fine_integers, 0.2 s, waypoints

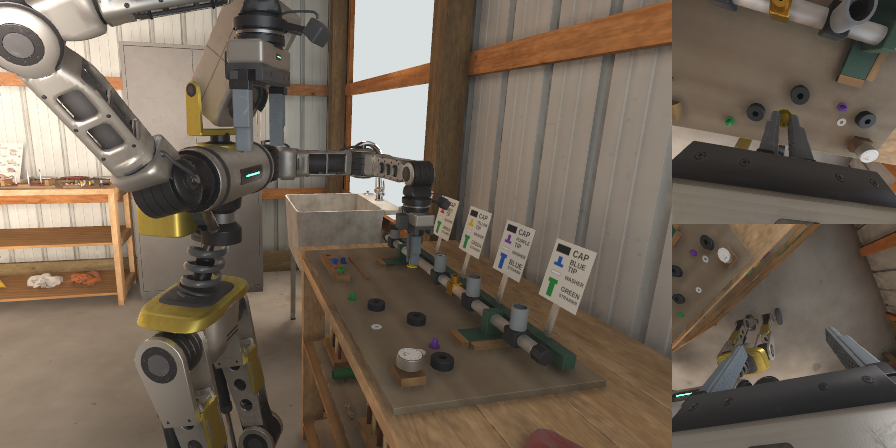R 256 -312 467, 0 0 -100, 0 -100 0, 110. L 460 160 167, 0 0 -100, 42 -91 0, 13. Base. Camera 482 -897 499, -19 95 -23, 98 21 2
25583,-31200,46734,-31387,-10,31,11000,45951,15996,16651,30627,6815,-29,1286,0,0,0

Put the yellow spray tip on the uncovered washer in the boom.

25635,-31248,46715,-31392,-12,31,11000,50179,25058,18651,30679,6707,14,964,-27,1,5
